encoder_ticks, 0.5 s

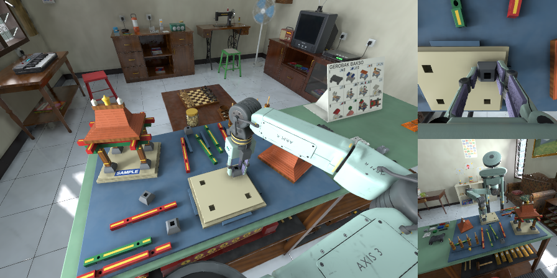R joints 76 99 -87 116 -81 89 25, 642 -128 58, 0 0 -100, 27 -96 0, 37. Torso joints 609. Base. Camera 240 -5 567, 75 -4 -66, -6 -100 0
2912,3173,1060,3373,1130,3061,2331,37,609,0,0,2048

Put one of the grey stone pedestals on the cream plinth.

2910,3169,1052,3372,1125,3057,2331,0,609,0,0,2048
